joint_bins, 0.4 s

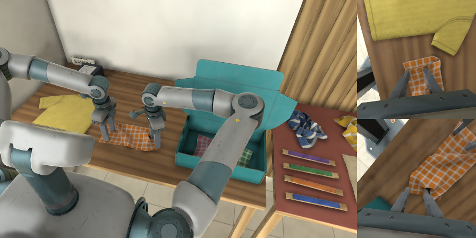R joints 103 24 -99 113 -81 82 -38, 519 -53 28, 0 -1 -100, 82 58 0, 47. L joints 115 36 -115 121 103 -72 -12, 506 160 26, -1 0 -100, 100 0 -1, 48. Torso joints 530. Base. Camera -126 -287 840, 70 15 -70, 24 -97 3

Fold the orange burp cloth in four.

123 127 125 129 122 125 130 94 123 124 126 129 122 132 133 96 128 128 128 128
